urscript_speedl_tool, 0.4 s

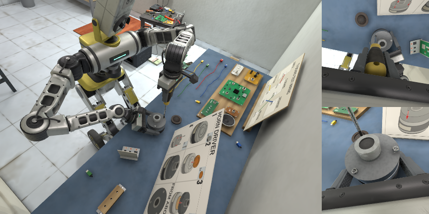R 49 733 494, 86 50 7, 8 0 -100, 92. L 83 545 511, 0 100 -1, -58 -1 -82, 32. Base. Camera 1538, 8 77 64, 99 -10 0

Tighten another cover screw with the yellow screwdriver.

speedl(in_tool([0.000, 0.000, 0.000, 0.00, 0.00, 0.00]), a=5) # right
rq_move(51) # right
speedl(in_tool([0.002, -0.004, -0.007, 0.01, 0.01, 1.61]), a=5) # left
rq_move(214) # left
set_base([0.000, 0.000, 0.000])
